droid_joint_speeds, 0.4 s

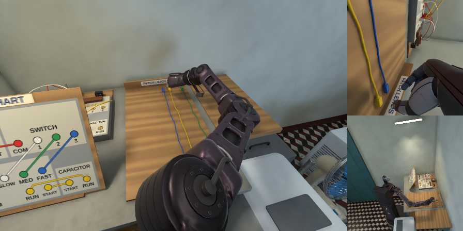R joints 122 125 -103 63 116 -50 -119, 190 -753 69, 34 -70 -62, 92 40 5, 11, tips 13 22 104, 13 56 105, 5 37 62, -8 34 55, -18 33 50. Torso joints 577. Base. Head -80 42. Camera 63 -86 485, 13 -73 -67, -98 -17 0

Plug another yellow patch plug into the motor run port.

[0.07, -0.03, 0.01, -0.11, 0.02, -0.09, -0.25, 0.86, 0.000, 0.000, 0.000, 0.000, 0.000, 0.000, 0.000, 0.000, 0.000, 0.000, 0.000, 0.000, 0.000, 0.000, 0.000, 0.000, 0.000, 0.000, 0.000, 0.00, 0.00]
